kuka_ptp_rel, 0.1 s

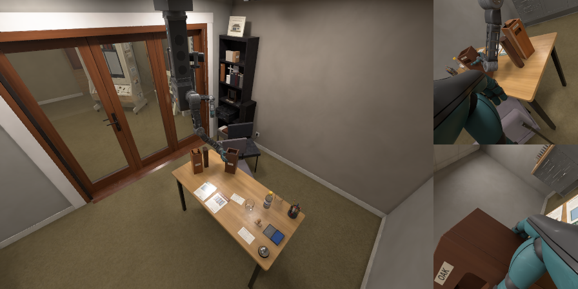R joints -5 11 -5 49 102 89 46, 291 -557 225, 57 -82 3, -82 -57 1, 91, tips 14 -4 125, 20 108 122, 3 98 126, -14 101 122. L joints 18 41 -40 109 78 -80 -70, 367 127 370, 0 -1 -100, 35 94 -1, 78, tips 15 -1 124, 21 -93 125, 4 -93 125, -12 -94 122. Torso joints 754. Base. Camera -398 -1747 1465, 32 72 -62, 91 -41 1

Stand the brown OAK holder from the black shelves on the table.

R: PTP_REL {A1 0.56, A2 -0.10, A3 -0.03, A4 -1.27, A5 -0.11, A6 -0.16, A7 0.69}
R: GRIP(75.7)
L: GRIP(77.8)
